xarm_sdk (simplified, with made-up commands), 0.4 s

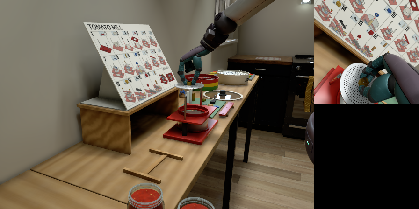R 546 -77 211, 0 0 -100, 100 6 0, 12, tips 15 32 124, 24 59 126, 6 59 125, -10 42 56, -22 42 51. Base. Camera 229 794 395, 44 -85 -29, -89 -46 0
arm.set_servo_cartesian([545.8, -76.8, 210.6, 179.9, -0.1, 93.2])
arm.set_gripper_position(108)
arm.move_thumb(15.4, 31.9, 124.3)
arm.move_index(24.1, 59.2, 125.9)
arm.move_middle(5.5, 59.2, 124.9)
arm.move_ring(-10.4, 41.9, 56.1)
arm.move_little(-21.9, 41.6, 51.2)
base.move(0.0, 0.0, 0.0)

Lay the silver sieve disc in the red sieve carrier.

arm.set_servo_cartesian([540.2, -117.1, 131.7, 180.0, 0.0, 90.8])
arm.set_gripper_position(0)
arm.move_thumb(17.3, 47.9, 119.2)
arm.move_index(21.8, 48.3, 122.0)
arm.move_middle(5.8, 53.4, 122.2)
arm.move_ring(-10.7, 42.1, 56.0)
arm.move_little(-21.2, 40.8, 51.9)
base.move(0.0, -0.2, 0.0)
